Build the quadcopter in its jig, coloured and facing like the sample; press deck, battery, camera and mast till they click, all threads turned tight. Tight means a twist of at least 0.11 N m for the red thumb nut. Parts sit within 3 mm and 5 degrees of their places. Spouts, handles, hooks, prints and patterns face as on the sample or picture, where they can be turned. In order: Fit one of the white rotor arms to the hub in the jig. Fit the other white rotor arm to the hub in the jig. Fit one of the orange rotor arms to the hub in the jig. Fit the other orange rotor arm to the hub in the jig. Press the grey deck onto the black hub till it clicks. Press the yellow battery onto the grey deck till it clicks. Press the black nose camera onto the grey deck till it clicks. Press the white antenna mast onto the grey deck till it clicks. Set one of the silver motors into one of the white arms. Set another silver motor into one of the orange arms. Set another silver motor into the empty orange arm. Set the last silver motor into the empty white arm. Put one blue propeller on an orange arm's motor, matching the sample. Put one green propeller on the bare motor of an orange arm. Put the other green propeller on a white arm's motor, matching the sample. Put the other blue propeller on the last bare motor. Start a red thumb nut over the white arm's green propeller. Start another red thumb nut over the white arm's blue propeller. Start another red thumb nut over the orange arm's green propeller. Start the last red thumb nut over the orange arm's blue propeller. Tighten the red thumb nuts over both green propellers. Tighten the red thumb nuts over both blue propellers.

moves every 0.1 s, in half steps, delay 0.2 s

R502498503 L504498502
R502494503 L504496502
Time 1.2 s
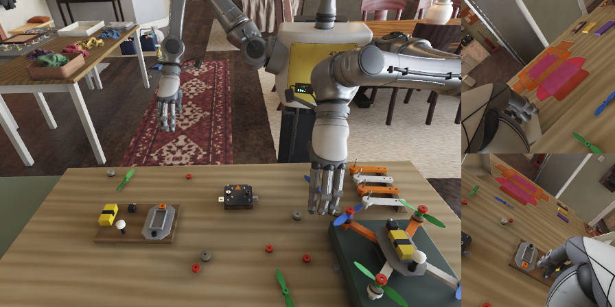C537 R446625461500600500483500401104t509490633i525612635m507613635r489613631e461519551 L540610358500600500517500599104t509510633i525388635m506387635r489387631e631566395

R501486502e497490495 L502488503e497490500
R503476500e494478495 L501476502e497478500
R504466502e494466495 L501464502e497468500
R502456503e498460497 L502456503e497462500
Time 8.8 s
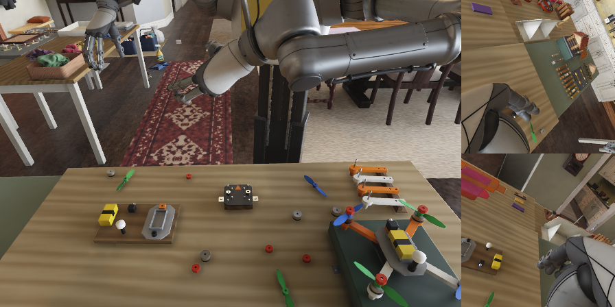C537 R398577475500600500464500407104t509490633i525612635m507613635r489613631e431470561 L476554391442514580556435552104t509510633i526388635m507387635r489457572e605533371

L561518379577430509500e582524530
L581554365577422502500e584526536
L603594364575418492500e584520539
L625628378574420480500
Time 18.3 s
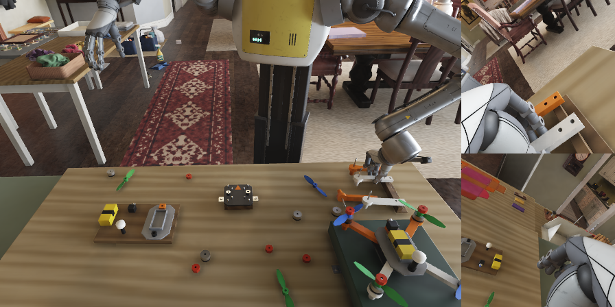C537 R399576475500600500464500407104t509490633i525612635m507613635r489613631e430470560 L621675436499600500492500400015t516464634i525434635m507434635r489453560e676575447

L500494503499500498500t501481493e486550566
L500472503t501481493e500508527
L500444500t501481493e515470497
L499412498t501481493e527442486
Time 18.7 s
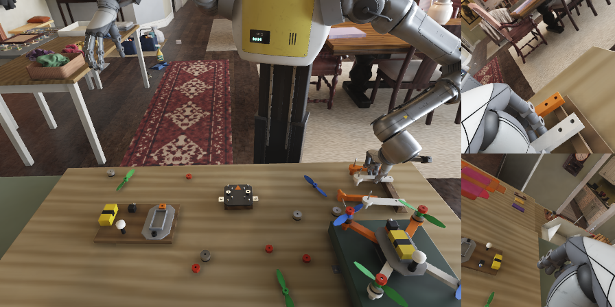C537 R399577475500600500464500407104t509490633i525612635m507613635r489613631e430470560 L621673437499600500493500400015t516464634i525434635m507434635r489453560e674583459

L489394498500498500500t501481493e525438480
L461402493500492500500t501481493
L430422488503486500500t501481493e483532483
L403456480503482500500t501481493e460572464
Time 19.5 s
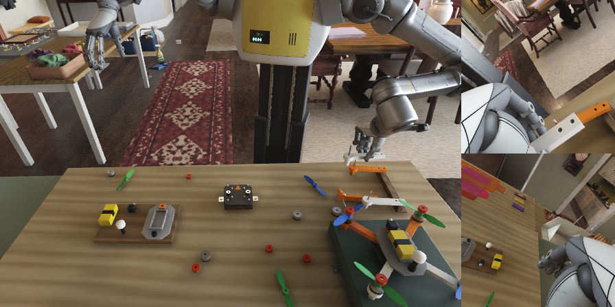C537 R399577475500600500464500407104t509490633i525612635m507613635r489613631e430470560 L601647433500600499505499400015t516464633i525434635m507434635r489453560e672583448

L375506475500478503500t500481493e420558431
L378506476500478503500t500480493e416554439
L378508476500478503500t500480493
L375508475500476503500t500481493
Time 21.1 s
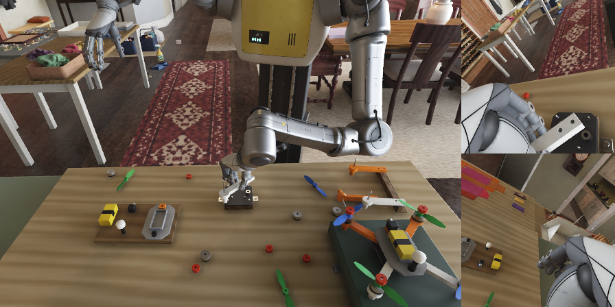C537 R398577475500600500464500407104t509490633i525612635m507613635r489613631e431470560 L496656408502600501566499425015t516465634i525434635m507434635r489453560e589619416

L488560496t500481493
L502536499t500481493
Lt499481493
Lt499481494
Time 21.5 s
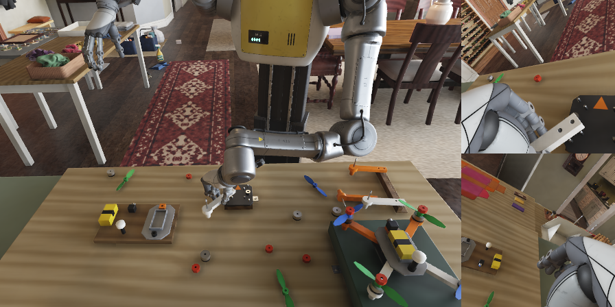C537 R398577475500600500464500407104t509490633i525612635m507613635r489613631e431470560 L485670406501600500571500430015t516465634i525434635m507434635r489453560e581618416

Lt499481494
L501500502t499481494
L501504502503500505500t499481493
L503510500506502508500t499481493
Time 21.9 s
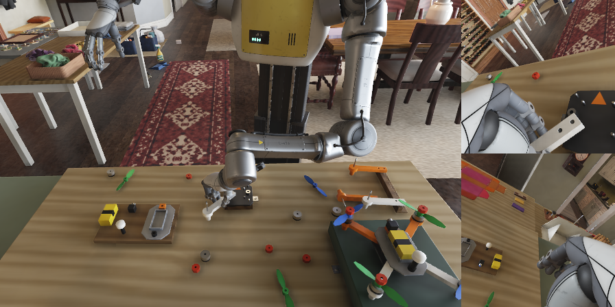C537 R398577475500600500464500407104t509490633i525612635m507613635r489613631e431470560 L484671406500600500571500430015t516465634i525434635m507434635r489453560e581618416

L503512500t499481493
L503512500t499481493
L501512502t499481493
L501510502t499481493
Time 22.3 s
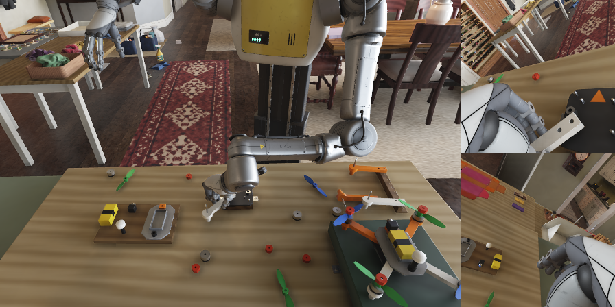C537 R398577475500600500464500407104t509490633i525612635m507613635r489613631e431470560 L484673406497600502571504429015t516465634i525434635m507434635r489453560e582619417

L501506502t499481493
Lt499481494
Lt499481494
Lt499481494
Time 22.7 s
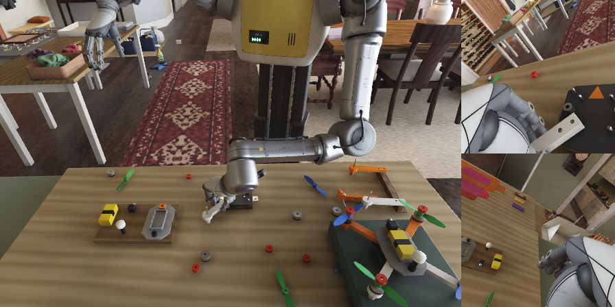C537 R398577475500600500464500407104t509490633i525612635m507613635r489613631e431470560 L484675406497600502571504429015t516465634i525434635m507434635r489453560e581619417

Lt499485496i499507498m499507498
Lt500495499i500503499m500502499
Lt500500499i500499500m500499500
Lt500500499
Lt500501500i500499500m500499500
Li500499500m500499500
Lt500503500i500497500m500497500
Lt499507500i500493500m500493500r500501503
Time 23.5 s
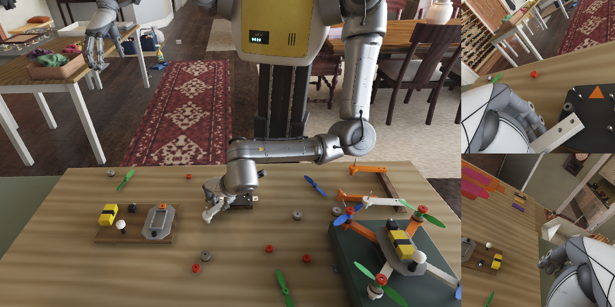C537 R398577475500600500464500407104t509490633i525612635m507613635r489613631e431470560 L484675406497600502571504429019t516467634i525432635m507432635r489453560e581619417

L503494500r500501506
L503472500t499504500r500501506
L504444502r500501506
L508416501500496500500r500502505
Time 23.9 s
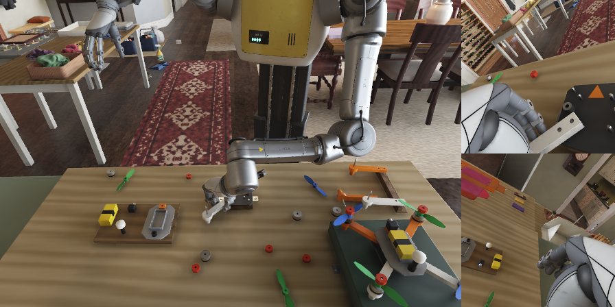C537 R398577475500600500464500407104t509490633i525612635m507613635r489613631e431470560 L484674406497600502571504429031t515473634i525426635m507426635r489454565e582619417

L523400501500490500500r500502504
L558416503500474500500
L596446504500456500500e601524546
L618474505502444499500e618532578
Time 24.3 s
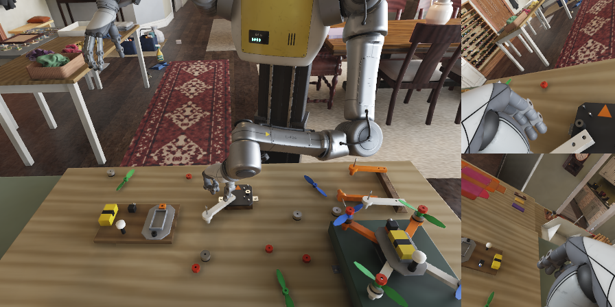C537 R398577475500600500464501407104t509490633i525612635m507613635r489613631e431470560 L487656406496600501575504434032t515474634i526425635m507425635r489457571e590618415

L627492506502440499500e620528594
L627502506502440499500e616520606
L626502505500440497500e604512617
L626502505500440497500e595504624
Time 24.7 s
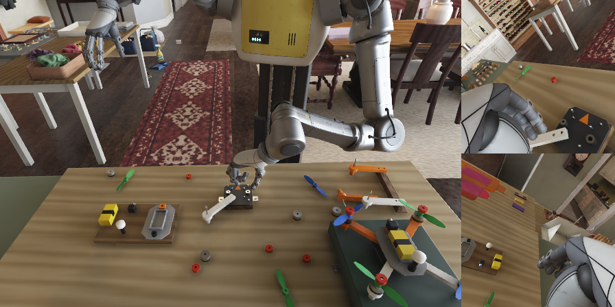C537 R399576475500600500464500407104t509490633i525612635m507613635r489613631e431470560 L512651407496600500595504469032t515474634i526425635m507425635r489457571e616624435

L627502504500438497500e585496631
L627502504499438498500e571488636
L627502506499440498500e558480638
L628504505500440497500e542474637
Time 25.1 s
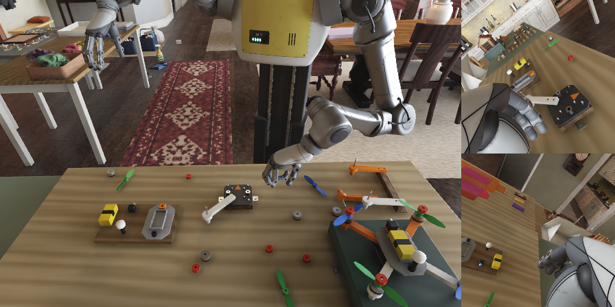C537 R398577475500600500464500407104t509490633i525612635m507613635r489613631e430470560 L538651407497600499599503514032t515474634i525425635m507425635r489457571e634623463

L628502505500438497500e527472635
L627502506500438497500e512470631
L627502504500440497500e497470622
L627502504500440497500
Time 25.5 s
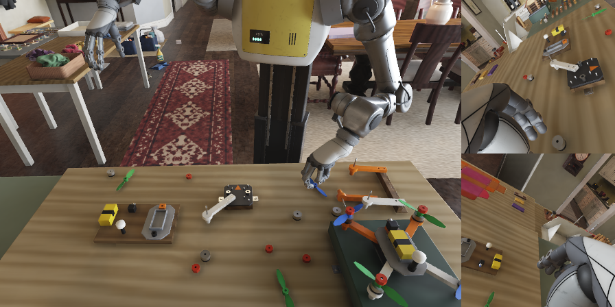C537 R398577475500600500464500407104t509490633i525612635m507613635r489613631e430470560 L565651408497600499583503556032t515474634i525425635m507425635r489457571e641617491

L628504505500438497500
L627504504500438497500
L627504504502440496500
L623512504502442496500
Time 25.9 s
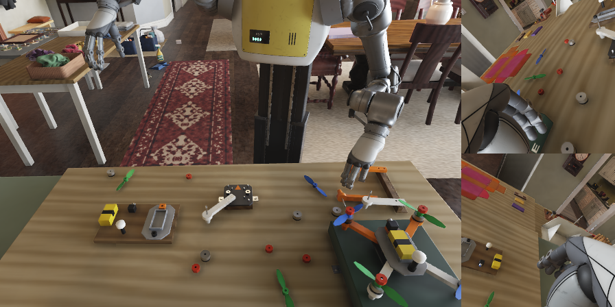C537 R398577475500600500464500407104t509490633i525612635m507613635r489613631e430470560 L592651409498600499550502586032t515474634i525425635m507425635r489457571e637611512

L613526504500446497500
L577542502500462497500
L538550502500480497500
L516534501
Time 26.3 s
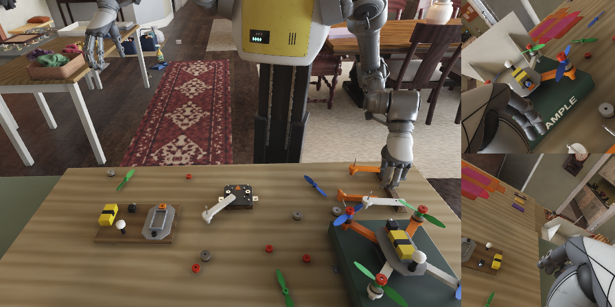C537 R398577475500600500464500407104t509490633i525612635m507613635r489613631e430470560 L616655409499600499512501599032t515474634i525425635m507425635r489457571e630610521

L506514501
hold
hold
hold
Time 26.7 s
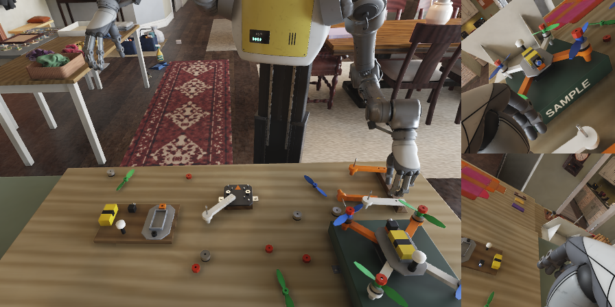C537 R398577475500600500464500407104t509490633i525612635m507613635r489613631e430470560 L619660410500600499507501600032t515474634i525425635m507425635r489457571e627611521

hold
L500500497
hold
L502502499
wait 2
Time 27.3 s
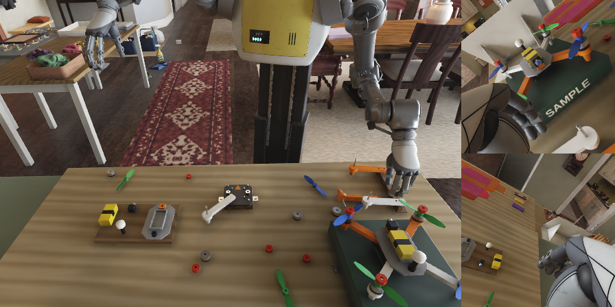C537 R398577475500600500464500407104t509490633i525612635m507613635r489613631e430470560 L619660409500600499507501600032t515474634i525425635m507425635r489457571e627611521

hold
L502516499e506500498
L500534497e514496495
L500546497500498500500e504500495
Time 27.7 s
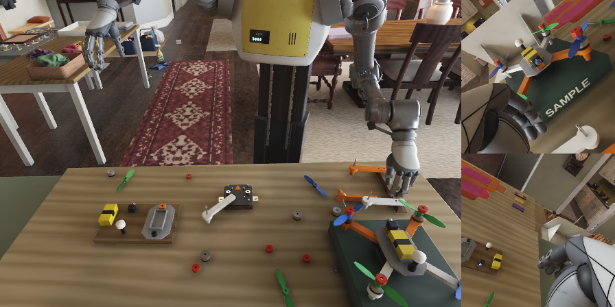C537 R398577475500600500464500407104t509490633i525612635m507613635r489613631e430470560 L619662409500600500507500600032t515474634i525425635m507425635r489457571e628611521

L500550497e489508495
L500546497e485510496
L502534499
L501520502
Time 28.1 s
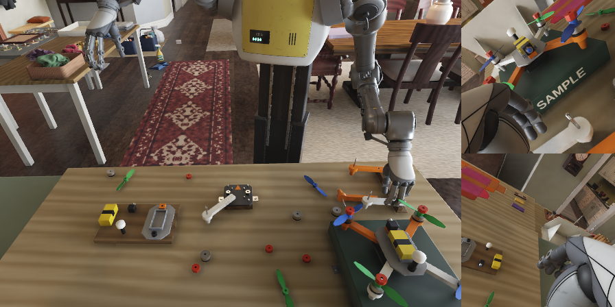C537 R398577475500600500464500407104t509490633i525612635m507613635r489613631e430470560 L619672409500600500507500600032t515474634i525425635m507425635r489457571e627612520

hold
hold
hold
Lt500498501i500503500m500503500
Lt500497501i500505500m500505500
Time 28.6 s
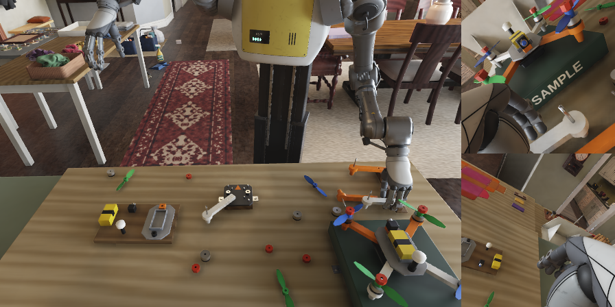C537 R398577475500600500464500407104t509490633i525612635m507613635r489613631e430470560 L618674409500600499507501600032t515474634i525425635m507425635r489457571e626613520

Lt501496500i500505500
Lt501495500i500505500m500505500
Lt501495500i500505500m500505500
Li500505500m500505500
Lt501496500i500505500m500505500
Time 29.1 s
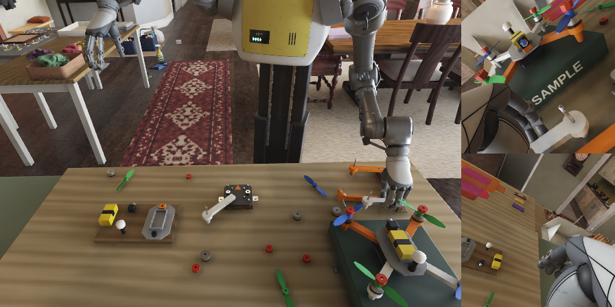C537 R398577475500600500464500407104t509490633i525612635m507613635r489613631e430470560 L618674409500600499507500600021t515469634i526432635m507431635r489457571e626613520

Lt500498500i500501500m500501500
Lt501490497i499504498m499503498r500500499
Lt502482494i499507497m499507496r500500497
Lt502478492i498510496m499510495
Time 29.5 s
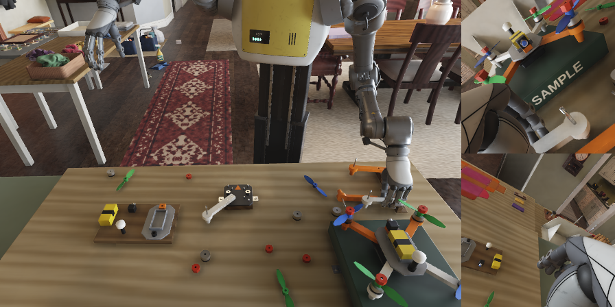C537 R398577475500600500464500407104t509490633i525612635m507613635r489613631e430470560 L618674409500600499507501600017t515468635i526434636m507434636r489457571e626613520

Lt502480493r500500497
L502486499t502480493i498511496r500500497
L502464499t502480493r500500497
L503434500t501480493r500500497
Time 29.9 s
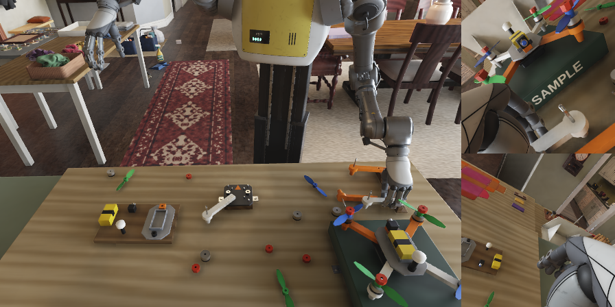C537 R398577475500600500464500407104t509490633i525612635m507613635r489613631e430470560 L618674409500600500507500600015t516465634i525434635m506434635r489457568e626613520

L503408500t501480493r500499497
L500412500t501480493r500499497
L497440500501502502500t501480493r500499497
L499462498501504502500t501480493r500499498
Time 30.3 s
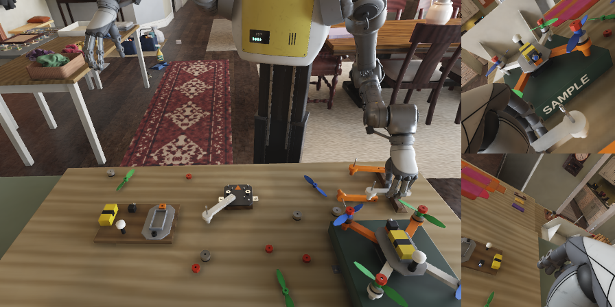C537 R398577475500600500464500407104t509490633i525612635m507613635r489613631e430470560 L619659409501600499506501600015t516465634i525435635m506434635r489456563e632610520

L499470498501504502500t501480493
L497470500500504500500t501480493r500498499
L497470500500504500500t501480493
L499468496500504500500t501480493e563466485
